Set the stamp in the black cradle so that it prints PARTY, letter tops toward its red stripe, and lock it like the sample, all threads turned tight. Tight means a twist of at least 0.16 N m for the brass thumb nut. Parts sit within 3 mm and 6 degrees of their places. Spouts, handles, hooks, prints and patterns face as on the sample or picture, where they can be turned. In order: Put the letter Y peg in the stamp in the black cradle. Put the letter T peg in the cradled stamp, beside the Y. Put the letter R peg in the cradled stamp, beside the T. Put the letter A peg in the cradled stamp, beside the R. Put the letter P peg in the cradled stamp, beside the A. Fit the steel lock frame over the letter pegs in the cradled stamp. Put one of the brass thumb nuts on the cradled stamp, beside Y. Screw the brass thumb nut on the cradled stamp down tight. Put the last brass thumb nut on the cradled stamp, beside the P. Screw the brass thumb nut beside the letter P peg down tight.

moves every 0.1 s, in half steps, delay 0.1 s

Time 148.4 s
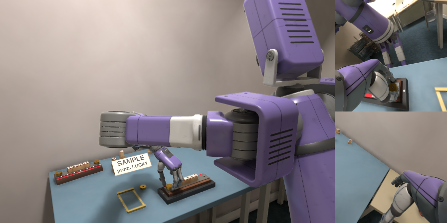C515 R616595521500600500451500587096t515488623i521606624m504606625r487607622e692561462 L502628443500600500414500551024t515473624i524435625m506434625r490460566e469554393

Lt500501500i500505500
Li500505500m500505500
L500500500500506500500t500497499i499501499m500501499
L500502500499516502500t501485496i499504498m500505498r500500498
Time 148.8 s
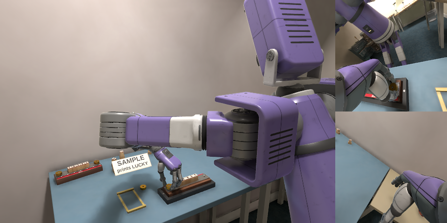C515 R616595521500600500451500587096t515488623i521606624m504606625r487607622e692561462 L502628443500600500414500551020t515474624i524439626m506438626r490460566e469554393

L499502502499524502500t502475492i498508497m499509496r500500497
L500500500500526500500t502473490i498511496m499511495
L500500500500528500500t501475491i498512496m499512495r500500497
L501500498500528500500i498513496r500500497
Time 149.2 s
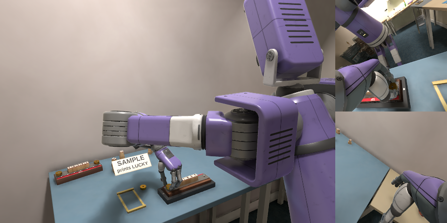C515 R616595521500600500451500587096t515488623i521606624m504606625r487607622e692561462 L502628443500600500425500566016t517469624i524438625m505438625r490460563e470554397

L501500498500528500500e507492519
L500500500500528500500t498476491r500500497
L500500500500528500500
L500500500500526500500
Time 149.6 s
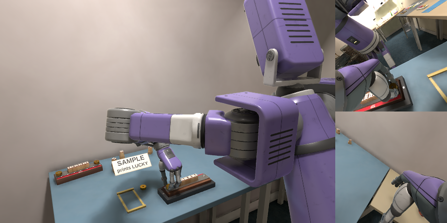C515 R616595521500600500451500587096t515488623i521606624m504606625r487607622e692561462 L502628443500600500440500580015t520469624i524439625m505440624r490460559e472554401

L500500500500526500500t495476491m501509496r500499498
L500500500500528500500
L500500500500528500500t492476491i498513495r500499498
L500500500500530500500
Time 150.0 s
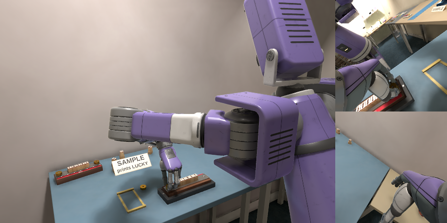C515 R616595521500600500451500587096t515488623i521606624m504606625r487607622e692561462 L502628443500600500457500590015t522469624i523439625m506440624r490459557e473554404

L501500498500528500500t489476490m500508496r500499499e507492514
L501500498500528500500
L500500500499524502500t488476490r500499499
L500500500499514502500
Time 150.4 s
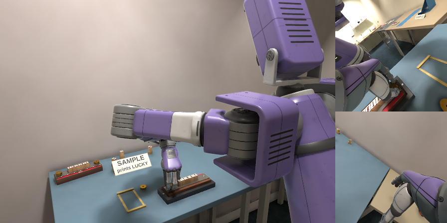C515 R616595521500600500451500587096t515488623i521606624m504606625r487607622e692561462 L502628443500600500476500597015t523469624i523438625m506440624r490458556e474553407

L500500500500506500500t486476490
hold
hold
L503498499t494486496i499508498m500505498
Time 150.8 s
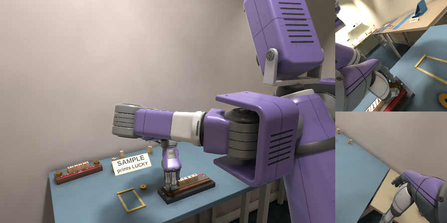C515 R616595521500600500451500587096t515488623i521606624m504606625r487607622e692561462 L502628443500600500480500598015t522469624i523438625m505440624r490457555e474553407

Lt498498500i500501500m500501500
Lt500501500i500499500m500499500
L500498500t499501500i500499500m500498500
Lt499502500i500498500m500498500
L500498500502498501500t499502500i500498500m500497500
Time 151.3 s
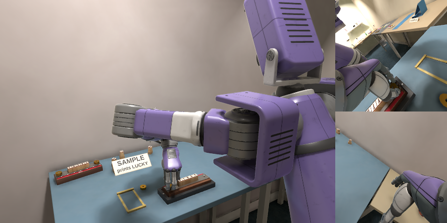C515 R616595521500600500451500587096t515488623i521606624m504606625r487607622e692561462 L502628443500600500480500598019t524471624i523436626m505438625r490457555e474553407

L502492501502484501500t496505500i500494500m500493500r500501503
L501488503500464500500t494505500m501494500r500502506
L499492502500438500500t494503501r500502508e487498472
L500498500500414500500m501498501e480500453
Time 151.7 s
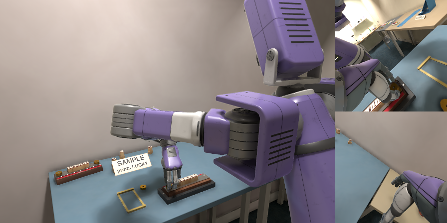C515 R616595521500600500451500587096t515488623i521606624m504606625r487607622e692561462 L502626443500600500461500592030t519476624i523431626m506432625r490459560e472552404

L498498499500404500500t497499500r500500504
L498500499501406498500r500500503
L500508500501428498500e483504446
L500514500500452500500t499497500i500504500m500503500e491500467
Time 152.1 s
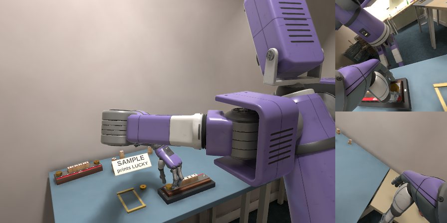C515 R616595521500600500451500587096t515488623i521606624m504606625r487607622e692561462 L502626443500600500415500552030t516476624i523430626m506430626r490460565e469553393

L500510500500476500500t500495500i500506500m500506500
L500504500i500506500
Lt500498500i500506500m500506500
Lt500501500i500506500m500506500
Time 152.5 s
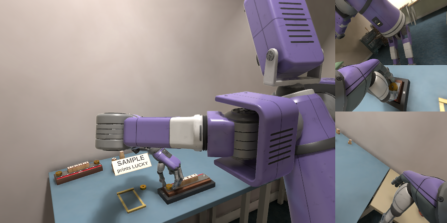C515 R616595521500600500451500587096t515488623i521606624m504606625r487607622e692561462 L502628443500600500405500532022t515473625i524436626m506436626r490460566e467554388

Li500502500m500506500
L500502500500502500500t501493498i500504498m500502498
L500502500500512500500t502481495i499507497m499505497r500500497
L500500500500522500500t502478494i499509497m499507496
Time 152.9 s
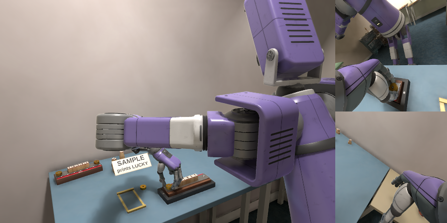C515 R616595521500600500451500587096t515488623i521606624m504606625r487607622e692561462 L502628443500600500406500535019t515472624i524439625m506439625r490460565e468554389

L500500500500528500500i498509497r500500497
L500500500500528500500i498511497r500500497
L500500500500526500500t501480493i498512496m500508496r500500497
L500500500500526500500t500477492i498514495m500509496r500500497
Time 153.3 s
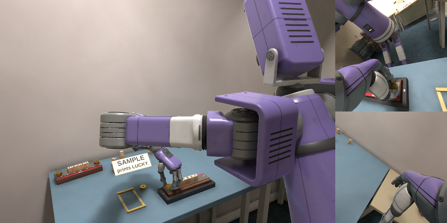C515 R616595521500600500451500587096t515488623i521606624m504606625r487607622e692561462 L502628443500600500416500554017t518471624i524437626m506440625r490460561e469554394

L500500500500528500500t499475491i498515495m500509496r500500497
L501500498500528500500t498474490i497516494e507494523
L501500498500528500500r500499497
L500500500500528500500t497474490
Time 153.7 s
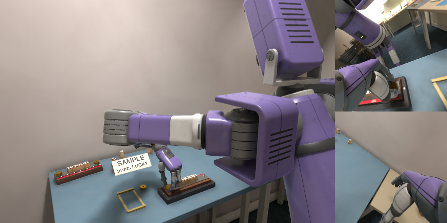C515 R616595521500600500451500587096t515488623i521606624m504606625r487607622e692561462 L502628443500600500429500570016t519470624i523437626m506442624r490459558e470554398

L498500499500528500500
L498500499499528502500t494475491i498518494r500499499
L499500497499528502500
L499500497500528500500t492475490m501506497r499498499
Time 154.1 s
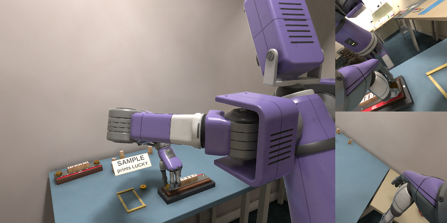C515 R616595521500600500451500587096t515488623i521606624m504606625r487607622e692561462 L502628443500600500444500583015t521470624i523436626m505443624r490458556e472554402

L499500497500530500500
L499500497499528502500t490475490i498519493m501505497e508492517
L497500496499518502500
Lt488475490m500504498
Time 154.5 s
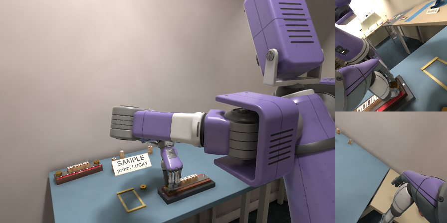C515 R616595521500600500451500587096t515488623i521606624m504606625r487607622e692561462 L503628444500600500460500592012t513468623i524436626m506444623r489456555e473553405

L495498497t499476491i497521493m500505499
Lt504478492m500504499
Lt512485495i497516495m500506497
Lt511496500i499508497m500503498r501501503
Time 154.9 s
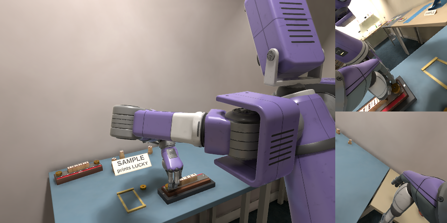C515 R616595521500600500451500587096t515488623i521606624m504606625r487607622e692561462 L503628443500600500461501592000t505454619i523442625m506445624r489456555e473553405

L492500503t508510504i500497499m500493500r501501505
L492500503t507520505i500490499m500487501r501503508
L492500503t507523506i500489500m500488502r500501506
L492500503t509526506i500491501r500501505
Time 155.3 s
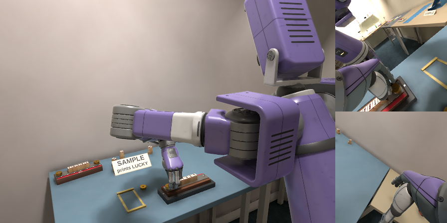C515 R616595521500600500451500587096t515488623i521606624m504606625r487607622e692561462 L503627443500600500461500592015t509464621i523434625m507434625r490459563e473553405

L495502502t511521504i500497501r500501503
Lt507511501m500499500
Lt501499500
Lt497494500
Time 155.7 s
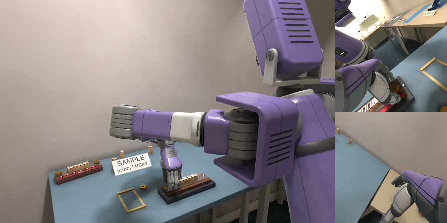C515 R616595521500600500451500587096t515488623i521606624m504606625r487607622e692561462 L502627443500600500461500592037t518483625i523430626m507431625r490460566e473553405

Lt497493500
L500498500t498499500i500497500m500497500
L500490500t499504499i500494500m500494500
L500478500
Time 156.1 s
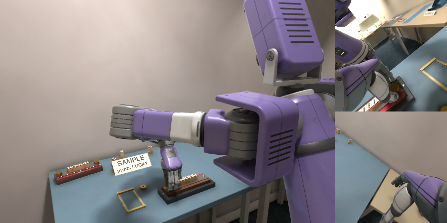C515 R616595521500600500451500587096t515488623i521606624m504606625r487607622e692561462 L502627443500600500461500592034t515478625i523429626m507429625r490460566e473553405

L500458500500498500500
L495446502500494500500
L480458510500478500500
L463478518500460500500e493490486
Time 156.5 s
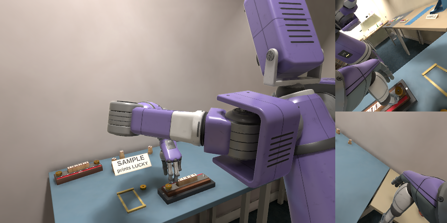C515 R616595521500600500451500587096t515488623i521606624m504606625r487607622e692561462 L500617444500600500454500589042t515482624i523425626m507425625r490460566e472549402

L443492528500438500500e492494479
L428498537500422500500e492506479
L420502540500414500500e493510481
L423508537500416500500e494514484
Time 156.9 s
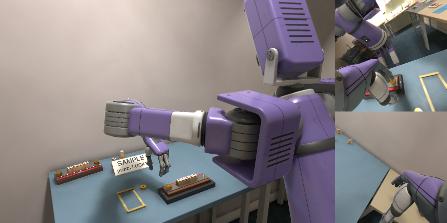C515 R616595521500600500451500587096t515488623i521606624m504606625r487607622e692561462 L485616451500600499414500551042t515482624i523425626m507425625r490460566e470549399

L440522529502434501500e496516489
L458542520502454501500
L480556510502478501500
L494558504
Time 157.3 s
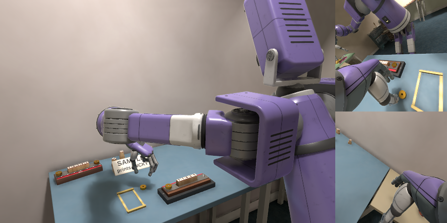C515 R616595521500600500451500587096t515488623i521606624m504606625r487607622e692561462 L476624456500600500401500516042t515482624i523425626m507425625r490460566e470554398

L499546502500498500500
L500526500
hold
L500502500
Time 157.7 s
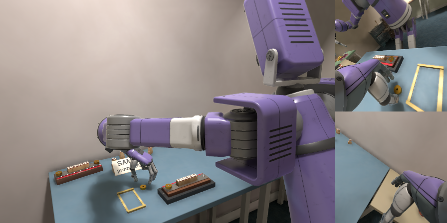C515 R616595521500600500451500587096t515488623i521606624m504606625r487607622e692561462 L475631456500600500401500515042t515482624i523425626m507425625r490460566e471558399

hold
hold
L501504498
L500508496t500497500i500503500m500503500
L500514496t501494499i500504499m500503499
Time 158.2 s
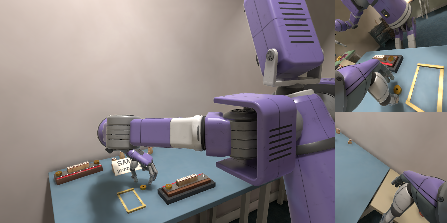C515 R616595521500600500451500587096t515488623i521606624m504606625r487607622e692561462 L475632456500600500401500515041t515481624i523425626m507425625r490460566e471559399

L499518497t500498500i500502500m500502500
L500520500
L500520500t500500501i500502500m500502500
L500514500t500497501i500506500m500505500
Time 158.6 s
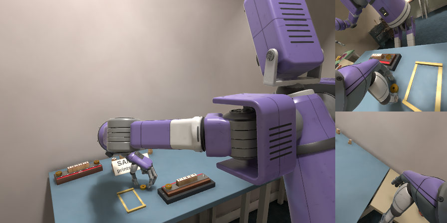C515 R616595521500600500451500587096t515488623i521606624m504606625r487607622e692561462 L475636456500600500401500515036t515479624i523427626m507428625r490460566e472561400

L500508500t500496500m500505500e502496505
L500506500t500495500i500505500m500505500
Lt500494500i500506500m500505500
Li500506500m500505500
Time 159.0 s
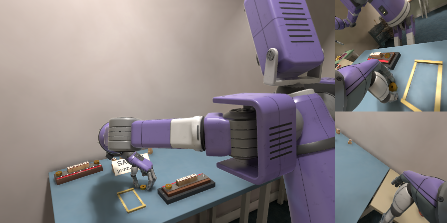C515 R616595521500600500451500587096t515488623i521606624m504606625r487607622e692561462 L475637456500600500401500515026t515474625i524434626m507433625r490460566e472560400

Lt500495500i500506500m500505500
Lt500500499m500502500
Lt500492498i499504499m500503499
Lt501484495i499506497m499506497r500500497
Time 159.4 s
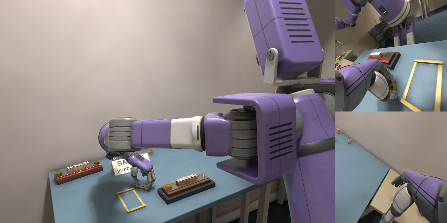C515 R616595521500600500451500587096t515488623i521606624m504606625r487607622e692561462 L475637456500600500401500515020t515473624i524439626m507437626r490460566e472561400

Lt502478493i499509496m499508496
Lm499509496r500500497
Lr500500497
L500498500i498509497m500510496r500500497
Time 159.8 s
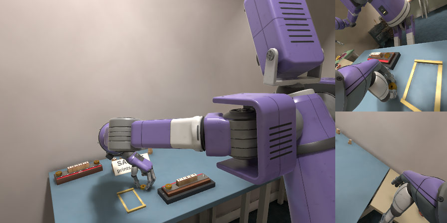C515 R616595521500600500451500587096t515488623i521606624m504606625r487607622e692561462 L475637456500600500401500515017t515470624i524439625m506437625r490460562e472561400

L500492500r500500497
L500480500
L500454500r500499497
L500434500
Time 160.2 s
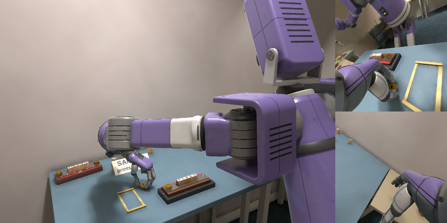C515 R616595521500600500451500587096t515488623i521606624m504606625r487607622e692561462 L475632456500600500401500515017t515470624i524439625m506437625r490460559e471558399

L506428501500490500500
L518434500500476500500r499499499
L535456501500454500500e483470448
L549480503500434500500e483476432
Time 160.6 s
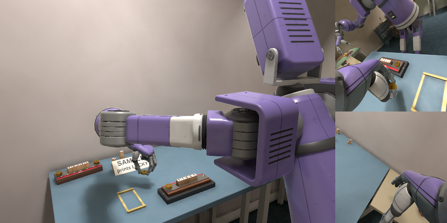C515 R616595521500600500451500587096t515488623i521606624m504606625r487607622e692561462 L479619456499600500400499496017t515470624i524439625m506437625r490458557e468551390

L558494503500422500500r500499499e486484421
L565500504500414500500e490488422
L558502503501420498500e495488440
L554502503501426498500e498484457
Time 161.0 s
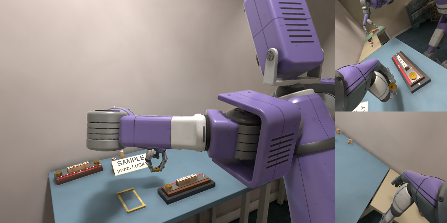C515 R616595521500600500451500587096t515488623i521606624m504606625r487607622e692561462 L492618457499600499420499440017t515470624i524439625m506437625r490457556e466548375

L549500503503434499500
L546500502503440499500
L542500500501446498500e502496496
Re501504498 L541500502499448497500e498514499
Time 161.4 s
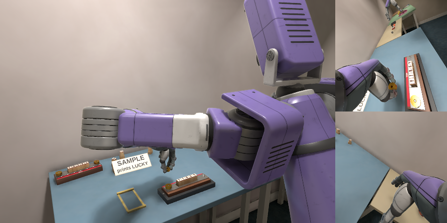C515 R616595521500600500451500587096t515488623i521606624m504606625r487607622e692561462 L503618457499600500455499411017t515470624i524439625m506437625r490457556e466545371

L540500504500444500500
L540500504500442500500
L542500504500440500500
L550500506500430500500
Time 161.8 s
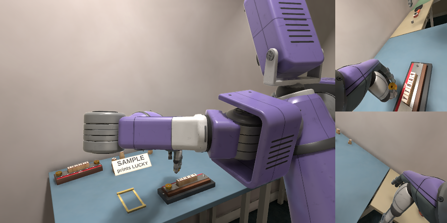C515 R616595521500600500451500587096t515488623i521606624m504606625r487607622e692561462 L511618457500600499490499400017t515470624i524439625m506437625r490457556e466548374

L561498507502418501500e518526612
L565498506502410501500e535530642
L565500506502410501500e559536656
L562500505502416501500e570540641
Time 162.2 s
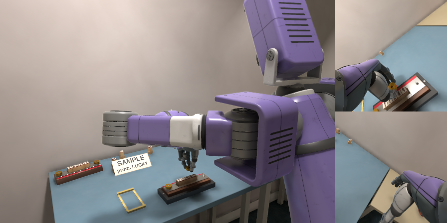C515 R616595521500600500451500587096t515488623i521606624m504606625r487607622e692561462 L526618459500600500557500418017t515470624i524439625m506437625r490457556e473556404

L556500502500426500500e579518623
L539508501497448501500e563494587
L523514502497468501500e543488554
L511518501499484502500e522490528
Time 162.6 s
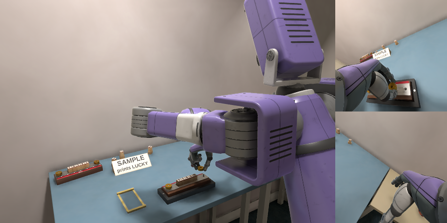C515 R616595521500600500451500587096t515488623i521606624m504606625r487607622e692561462 L535620459500600500586500448017t515470624i524439625m506437625r490457556e486558424

L503518499e509492513
L498512499e503496504
hold
L500500500
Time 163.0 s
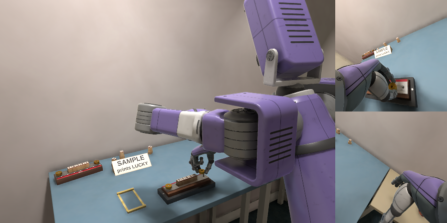C515 R616595521500600500451500587096t515488623i521606624m504606625r487607622e692561462 L535622459499600500587501450017t515470624i524439625m506437625r490457556e488557426

hold
L502500501
L504500506e505496504
L507502512e508488511
L509504518e515486516
L510506520e516484518
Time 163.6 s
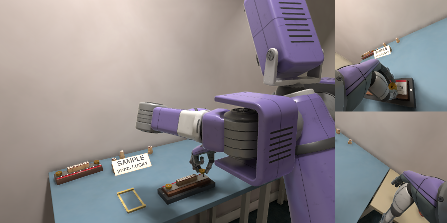C515 R616595521500600500451500587096t515488623i521606624m504606625r487607622e692561462 L536623461499600500587501450017t515470624i524439625m506437625r490457556e490555428

L508508515
L505508509
L503508504501500498500
L502508501
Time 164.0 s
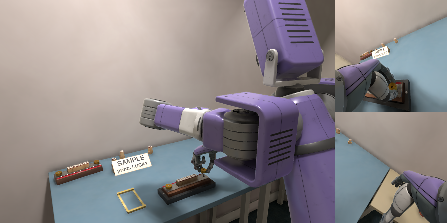C515 R616595521500600500451500587096t515488623i521606624m504606625r487607622e692561462 L538624464499600500587501450017t515470624i524439625m506437625r490457556e492554430

L500508500
L500506500
L500506500
hold
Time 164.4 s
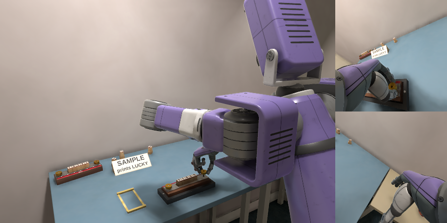C515 R616595521500600500451500587096t515488623i521606624m504606625r487607622e692561462 L538626464500600500587500450017t515470624i524439625m506437625r490457556e492556430

L498504499
hold
hold
hold
